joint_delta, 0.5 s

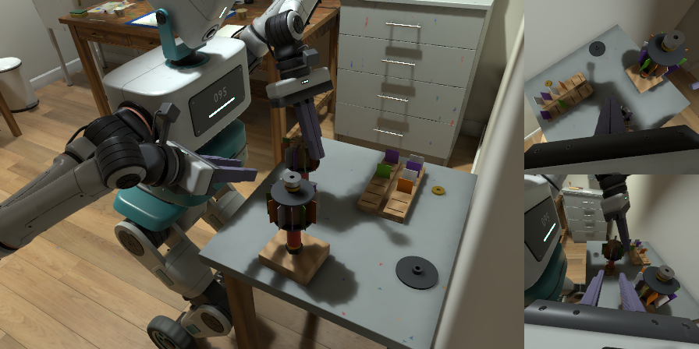R joints 145 97 -117 137 -44 62 -31, 306 -158 184, 21 81 -54, 97 -25 0, 36. L joints 140 21 -106 116 -68 63 64, 394 -8 157, 38 -20 -91, -45 -89 1, 0. Torso joints 200. Base. Camera 686 -653 652, -44 65 -61, 85 51 -7

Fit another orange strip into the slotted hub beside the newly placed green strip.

L500499500499500500500515 B500500500
